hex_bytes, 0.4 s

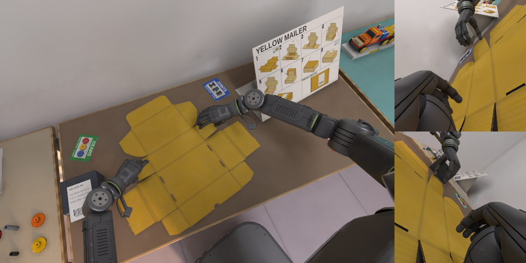R 21 740 409, -43 90 4, -88 -41 -25, 56, tips 10 2 104, 18 70 106, 3 71 105, -10 71 102, -23 72 92. L -215 750 242, 9 91 40, -52 38 -76, 38, tips 10 -3 104, 13 -70 106, 5 -36 63, -8 -33 56, -18 -32 50. Base. Camera 793, -2 89 46, 100 3 0

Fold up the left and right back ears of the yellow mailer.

80F86F78479C7D67DE88B8178397F280080080080080080080080080080080080081F7507238C47AC834C0C81E7DA7F3800800800800800800800800800800800800800800800
